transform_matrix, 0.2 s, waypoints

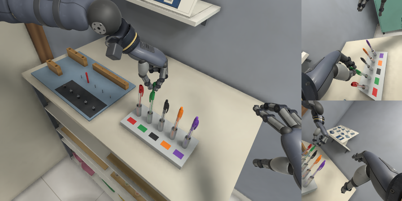R 537 -258 240, 55 48 -68, 51 45 73, 96, tips 15 -12 123, 21 106 124, 4 106 125, -13 107 122, -28 104 102. L 549 33 199, 5 -8 -100, -70 71 -9, 0, tips 15 -39 124, 24 -53 125, 6 -53 125, -10 -40 65, -22 -39 58. Base. Camera 214 -182 553, 58 38 -72, 61 -79 8
right matrix: -0.663 0.510 0.548 0.537 0.748 0.455 0.483 -0.258 -0.003 0.730 -0.683 0.240; gripper: 0.096; thumb: 0.015 -0.012 0.123; index: 0.021 0.106 0.124; middle: 0.004 0.106 0.125; ring: -0.013 0.107 0.122; little: -0.028 0.104 0.102
left matrix: -0.711 -0.701 0.046 0.549 -0.702 0.707 -0.082 0.033 0.024 -0.091 -0.996 0.199; gripper: 0.000; thumb: 0.015 -0.039 0.124; index: 0.024 -0.053 0.125; middle: 0.006 -0.053 0.125; ring: -0.010 -0.040 0.065; little: -0.022 -0.039 0.058
base: 0.000 0.000 0.000

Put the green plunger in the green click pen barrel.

right matrix: -0.663 0.510 0.548 0.536 0.748 0.455 0.482 -0.258 -0.003 0.730 -0.683 0.240
left matrix: -0.712 -0.696 0.098 0.546 -0.702 0.707 -0.084 0.033 -0.011 -0.128 -0.992 0.199; thumb: 0.016 -0.040 0.124; index: 0.023 -0.052 0.125; middle: 0.006 -0.053 0.126; ring: -0.010 -0.040 0.066; little: -0.022 -0.039 0.059
